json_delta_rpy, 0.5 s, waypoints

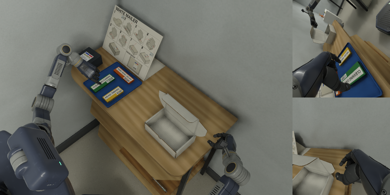R 654 -248 1031, 2 74 -67, 100 -2 1, 13, tips 15 27 124, 16 67 125, 7 43 74, -10 41 66, -21 39 59. L 518 472 937, 41 2 -91, -4 100 0, 49, tips 15 -3 125, 15 -91 126, 6 -43 74, -10 -40 66, -21 -39 60. Base. Camera 94 -414 2019, 41 43 -80, 73 -68 0

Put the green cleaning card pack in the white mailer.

{"right": {"position": {"x": 5.8, "y": 2.5, "z": -4.0}, "rotation": {"roll": -0.1, "pitch": 0.3, "yaw": 0.1}, "thumb": {"thumb_x": 0.1, "thumb_y": 0.5, "thumb_z": 0.0}, "index": {"index_x": -0.1, "index_y": 0.2, "index_z": 0.0}, "middle": {"middle_x": 0.0, "middle_y": 0.0, "middle_z": -0.1}, "ring": {"ring_x": 0.1, "ring_y": -0.1, "ring_z": -0.3}, "little": {"little_x": 0.2, "little_y": 0.0, "little_z": 0.1}}, "left": {"position": {"x": 5.5, "y": 1.1, "z": -4.3}, "rotation": {"roll": -0.1, "pitch": 0.3, "yaw": 0.0}, "thumb": {"thumb_x": 0.1, "thumb_y": -0.1, "thumb_z": 0.0}, "index": {"index_x": -0.7, "index_y": -0.1, "index_z": 0.2}, "middle": {"middle_x": 0.1, "middle_y": 0.1, "middle_z": 0.3}, "ring": {"ring_x": 0.0, "ring_y": 0.2, "ring_z": -0.8}, "little": {"little_x": 0.3, "little_y": 0.1, "little_z": 0.0}}, "base": {"forward": -0.1, "left": -0.2, "turn_left": 0.0}}
